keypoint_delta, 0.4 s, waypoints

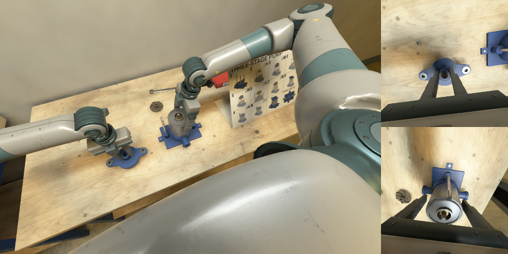R -42 587 370, -23 97 -9, 37 0 -93, 112. L -269 623 224, 0 100 0, 92 0 38, 35. Base. Head -28 60. Camera 689, 0 87 50, 100 0 0

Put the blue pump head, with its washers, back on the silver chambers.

R521400505494500492516500502 L526382504491500498510500506 B500500500 E500500
